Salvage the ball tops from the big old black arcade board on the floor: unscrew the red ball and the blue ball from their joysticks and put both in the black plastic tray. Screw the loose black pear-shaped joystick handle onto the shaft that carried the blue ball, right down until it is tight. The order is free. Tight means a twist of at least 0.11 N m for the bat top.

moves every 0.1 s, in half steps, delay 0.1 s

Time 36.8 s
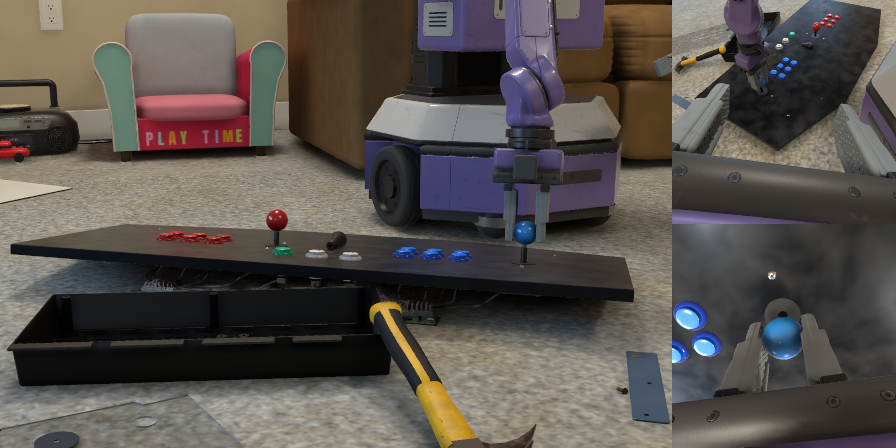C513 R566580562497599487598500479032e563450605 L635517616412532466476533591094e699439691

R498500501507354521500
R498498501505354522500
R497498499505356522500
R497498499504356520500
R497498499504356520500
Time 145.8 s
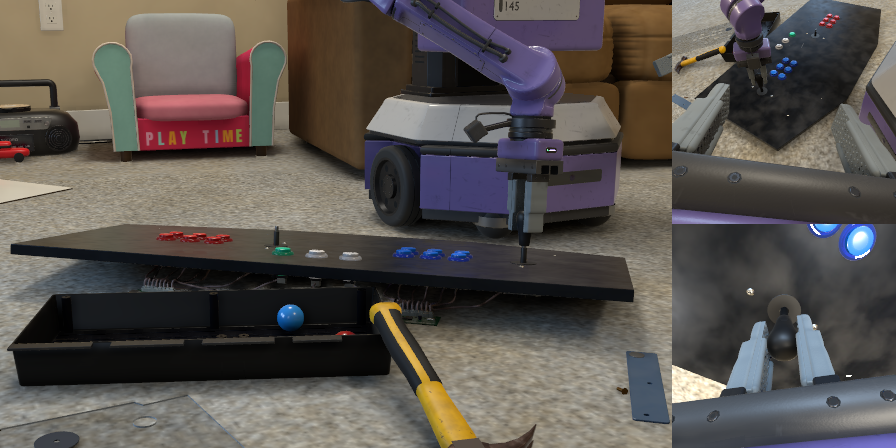C513 R566577563496599487466511594025e502478598 L635517616412532466476533591094e699439692

R500500500495598487500
R500500500499550494500
hold
hold
R500500500500500500500
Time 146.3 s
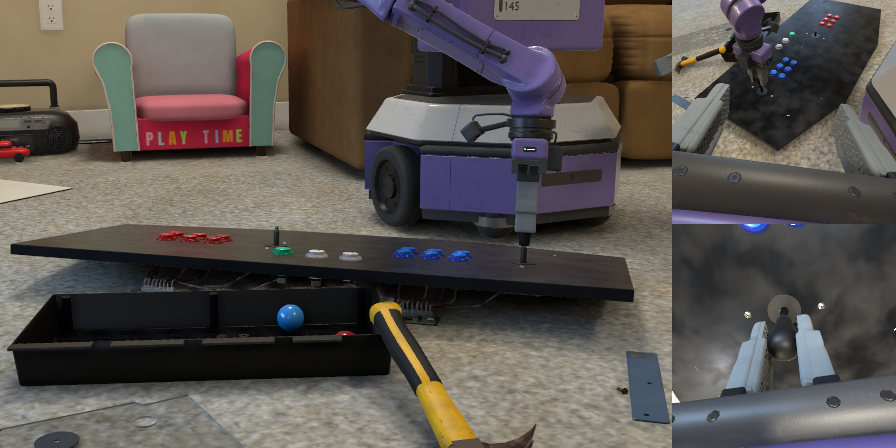C513 R566577563496599487521513597025e501481599 L635517616412532466476533591094e699439692

R500500500500500500515
hold
hold
hold
R500500500500492500500
R500500500503452505500
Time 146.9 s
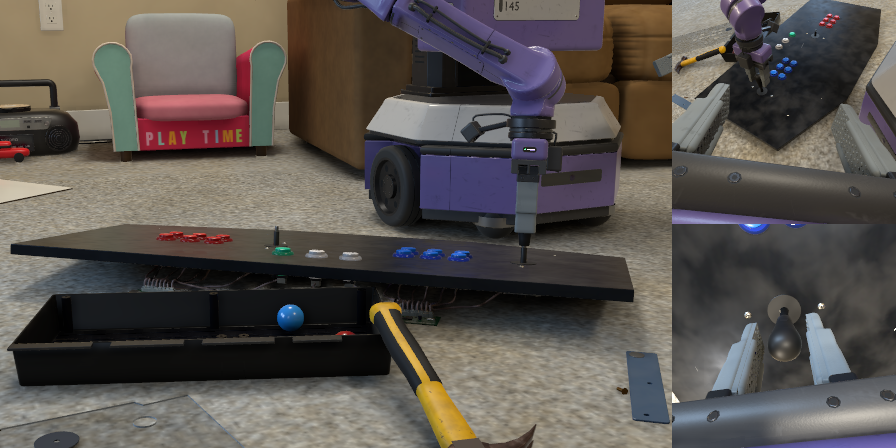C513 R566577563496599487521513597040e501481599 L635517616412532466476533591094e699439692

R500500500504404512500
R500500500505368518500
R500500500505356518500
R500500500506354520500e507482496
R500498500506354520500
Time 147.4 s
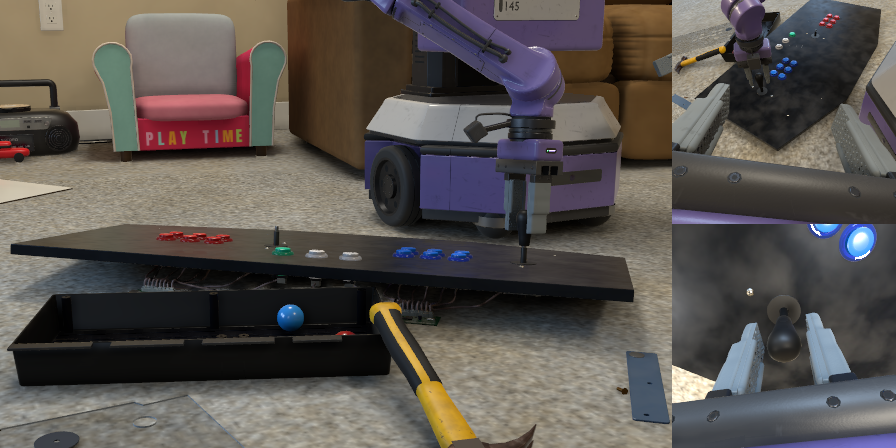C513 R566577563496599487456510589040e502478598 L635517616412532466476533591094e699439692

R500500500506354520500
R500498500506354520500
R500500500508354519500
R500498500506354520500
R500500500506354520500
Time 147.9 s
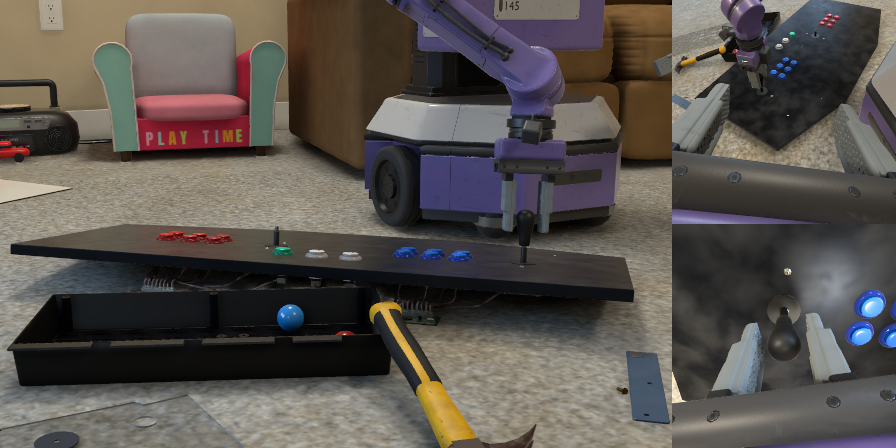C513 R566577563496599487401495490040e505474597 L635517616412532466476533591094e699439691

R500500500505354518500
R500500500508354519500
R500498500508354519500
R500500500506354520500
R500500500506354520500
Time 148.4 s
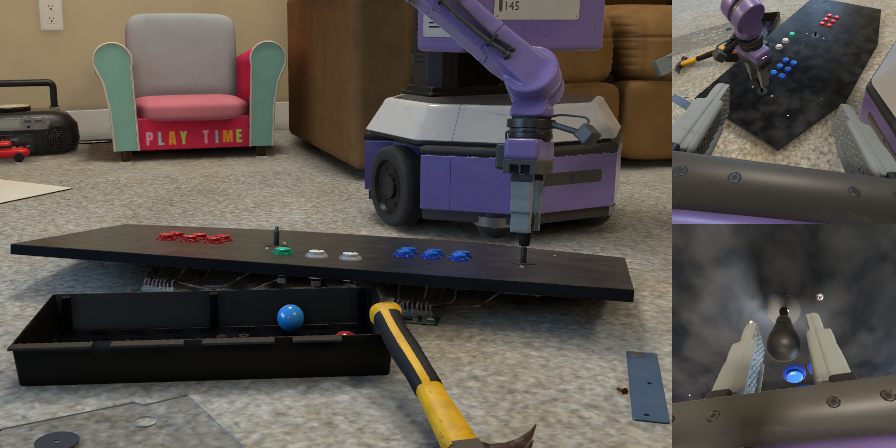C513 R566577563496599487465487407040e508469596 L635517616412532466476533591094e699439691

R500500500506354520500
R500498500508354519500
R500500500508354519500
R500500500508354519500
R500500500506354520500
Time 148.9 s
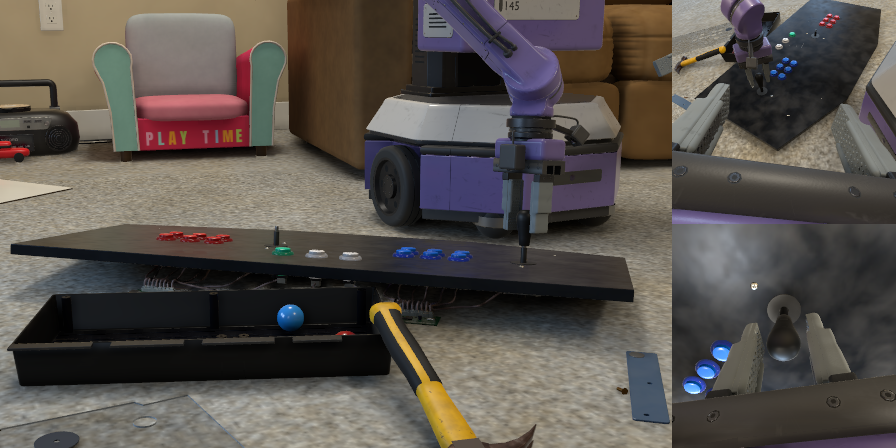C513 R566577563496599487568493427040e512465595 L635517616412532466476533591094e699439691

R500498500506354520500
R500500500506354520500
R500500500508354519500
R500500500508354519500
R500500500507362517460
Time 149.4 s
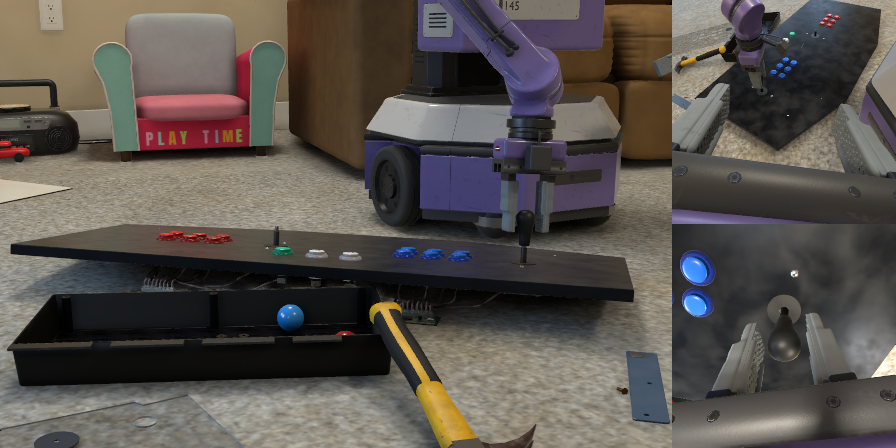C513 R566577563496599487596507527040e516462595 L635517616412532466476533591094e699439691

R500500500504402512500
R500500500501450506500
hold
R500500500500506500500
R500500500499548494500
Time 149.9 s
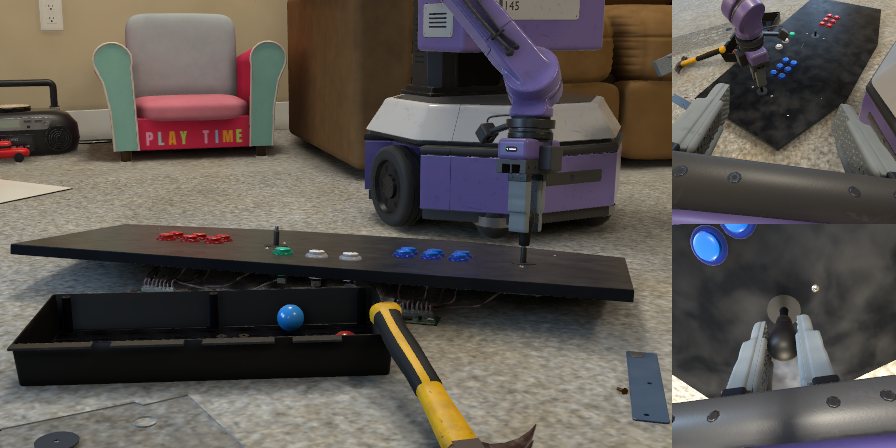C513 R566577563496599487568512573025e517460595 L635517616412532466476533591094e699439691

R500500500496596488500
R500500500493632483500
R500500500494644480500
R500500500494646480500
R500500500494646480500
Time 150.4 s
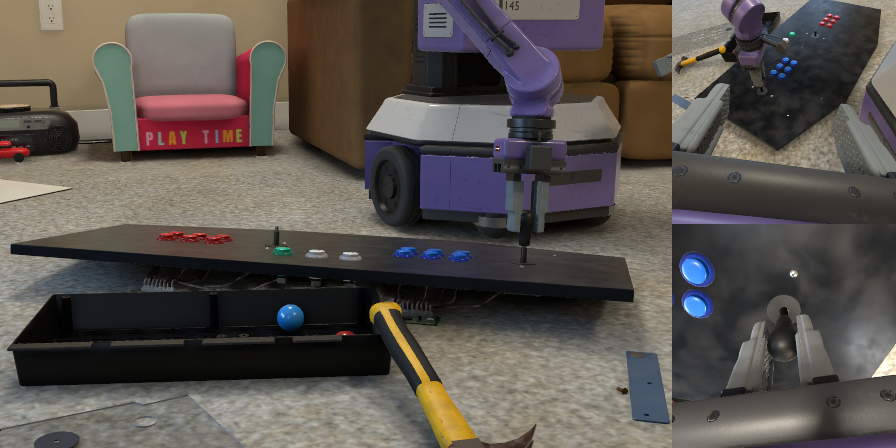C513 R566577563496599487600504504025e516462595 L635517616412532466476533591094e699439691

R500500500494646480500e480520501
R500500500494646480500
R500500500494646480500
R500500500494646480500
R500500500494646480500
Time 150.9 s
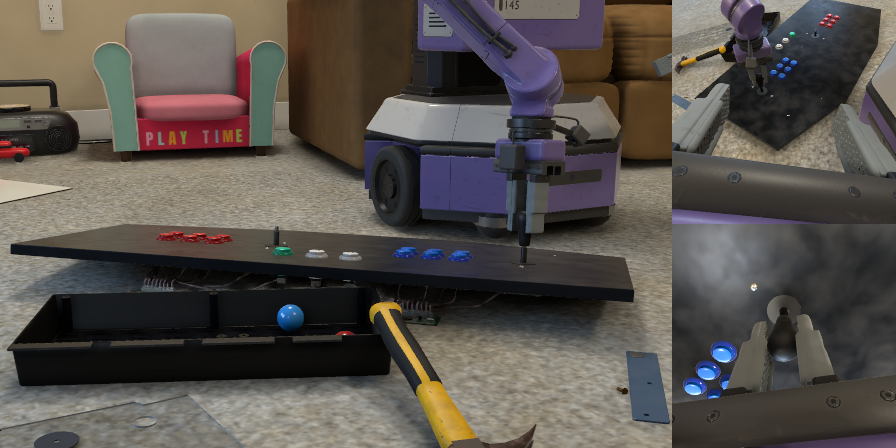C513 R566577563496599487549491413025e512466595 L635517616412532466476533591094e699439691

R500500500494646480500
R500500500494646480500
R500500500495646482500
R500500500495646482500
R500500500494646480500
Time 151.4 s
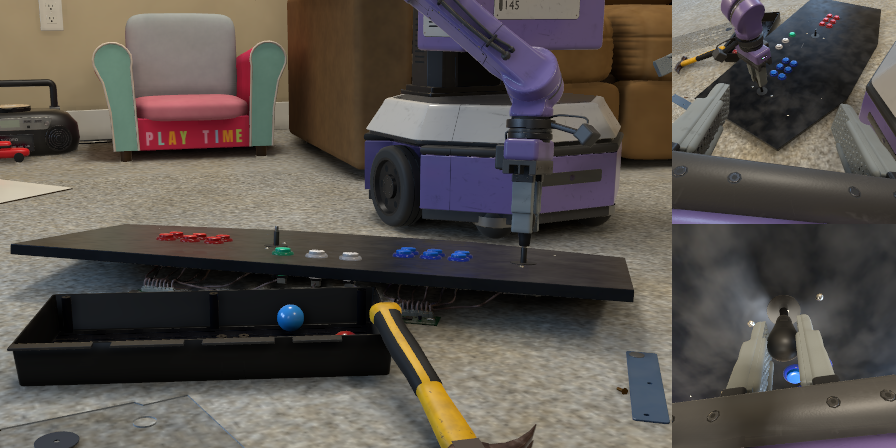C513 R566577563496599487445487418025e508469596 L635517616412532466476533591094e699439691

R500500500492646481500
R500500500492648481500
R500500500495648482500
R500500500494646480500
R500500500494646480500e481524508
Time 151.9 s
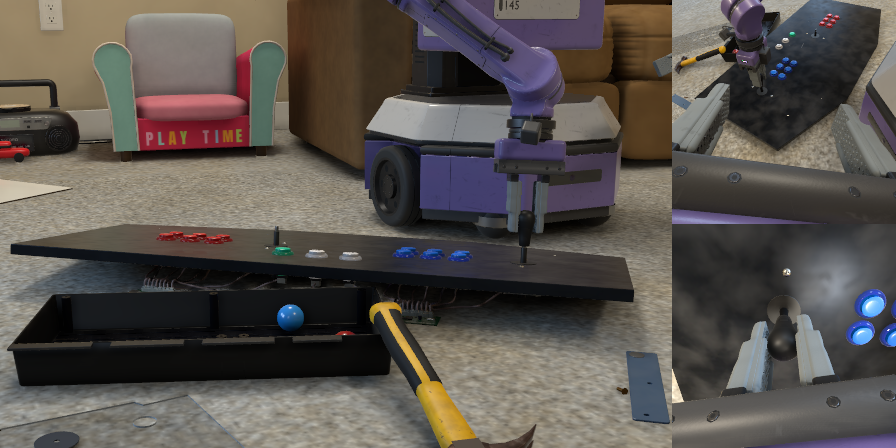C513 R566577563496599487401498513025e505473597 L635517616412532466476533591094e699439691

R500500500494646480500
R500500500495646482500
R500500500494646480500
R500500500494646480500
R500500500493638483500
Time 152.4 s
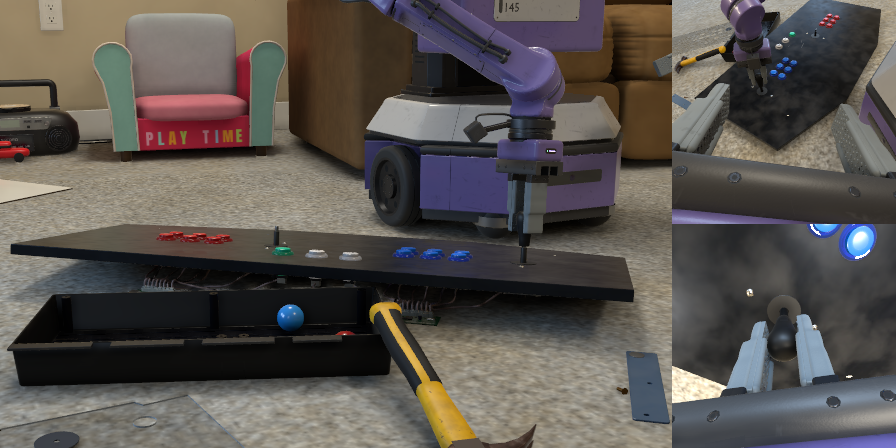C513 R566577563496599487467511594025e502478598 L635517616412532466476533591094e699439692

R500500500496598488500
R500500500499552494500
hold
hold
hold
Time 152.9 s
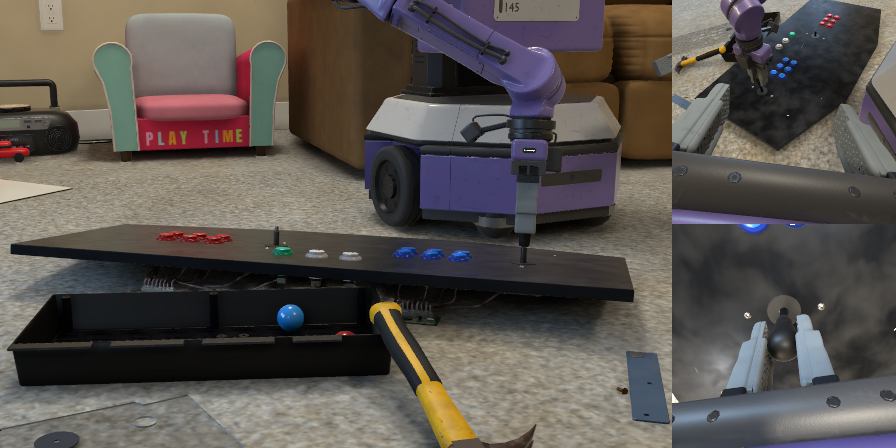C513 R566577563496599488521513597025e501481599 L635517616412532466476533591094e699439692

R500500500500498500515
hold
hold
hold
R500498500500474504500
R500500500503428510500
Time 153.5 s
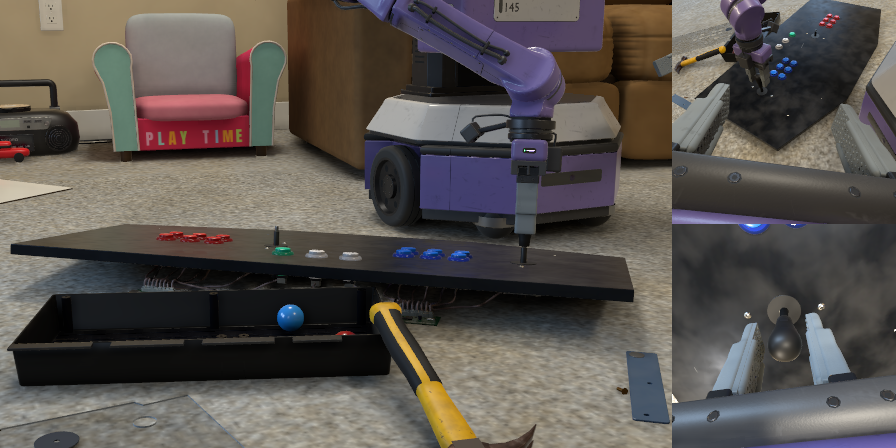C513 R566577563496599488520513597040e501481599 L635517616412532466476533591094e699439692

R500500500503384514500
R500500500505362518500
R500498500505356518500
R502498499506354520500
R500500500508354519500
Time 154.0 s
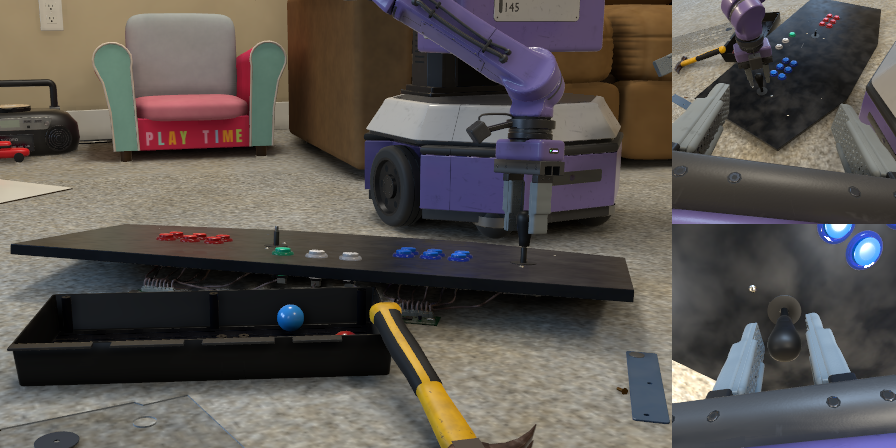C513 R566577563496599487437508577040e503478598 L635517616412532466476533591094e699439692

R500500500506354520500
R500500500506354520500
R500500500506352520500
R500500500506354520500
R500498500508354519500
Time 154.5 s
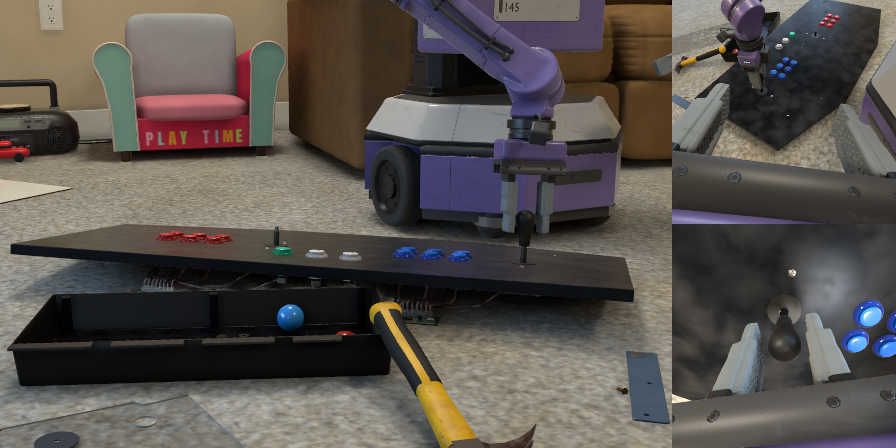C513 R566577563496599487401495490040e506473597 L635517616412532466476533591094e699439692

R500498500508354519500
R500500500508354519500
R500500500505354518500
R500500500505354518500
R500498500505354518500
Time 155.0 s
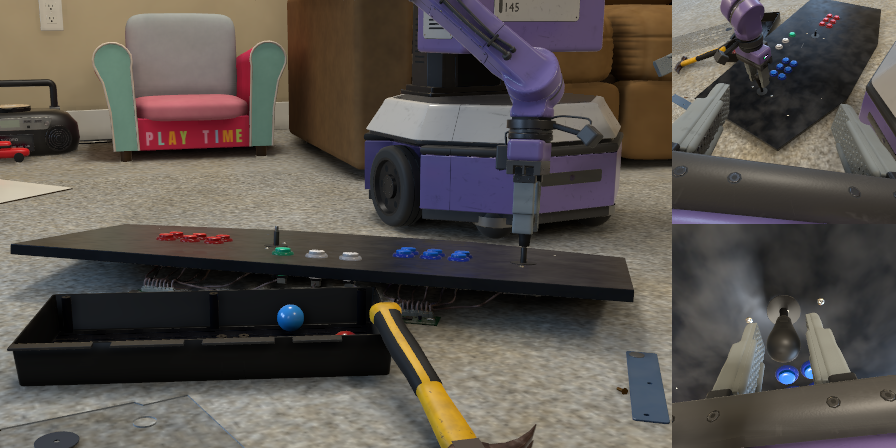C513 R566577563496599487475487404040e509468596 L635517616412532466476533591094e699439692

R500500500506354520500
R500500500506354520500
R500500500506354520500
R500498500508354519500
R500500500508354519500
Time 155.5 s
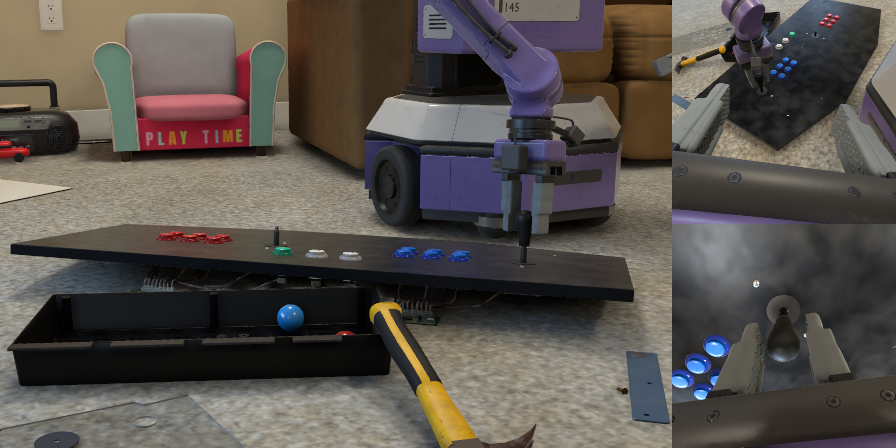C513 R566577563496599487568493427040e513464595 L635517616412532466476533591094e699439692

R500500500506354520500
R500500500506354520500
R500500500506354520500
R500500500506354520500
R500500500506380515460
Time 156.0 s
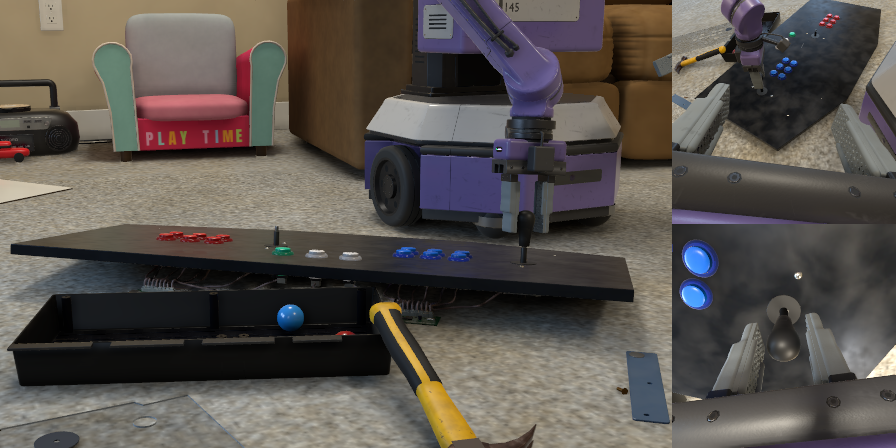C513 R566577563496599487592508537040e516461595 L635517616412532466476533591094e699439692

R500498500503426510500
hold
hold
R500500500498526496500
R500500500497574490500
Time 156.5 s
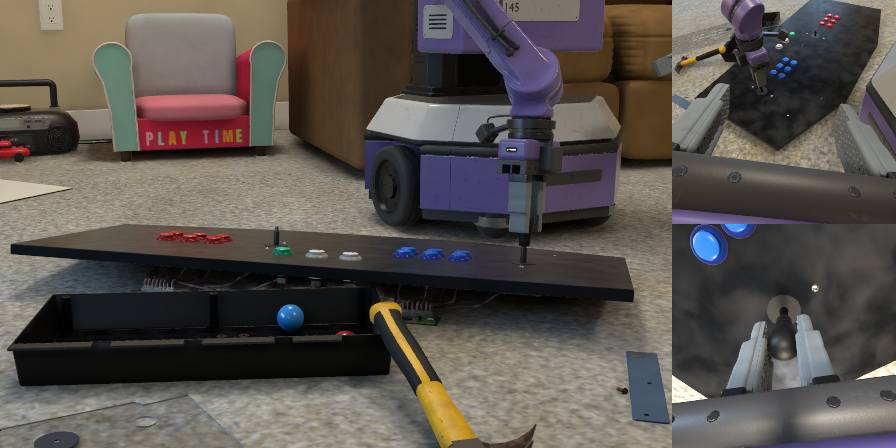C513 R566577563496599487568512573025e517460595 L635517616412532466476533591094e699439692

R500500500494616485500
R500500500495640482500
R500500500494644480500
R500500500494646480500
R500500500494646480500
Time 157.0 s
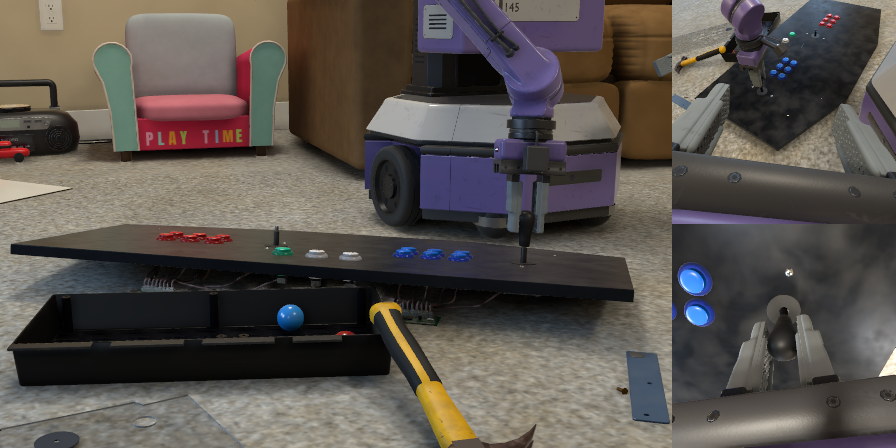C513 R566577563496599487600503494025e516462595 L635517616412532466476533591094e699439692

R500500500494646480500
R500500500494646480500
R500500500494646480500
R500500500494646480500
R500500500494646480500
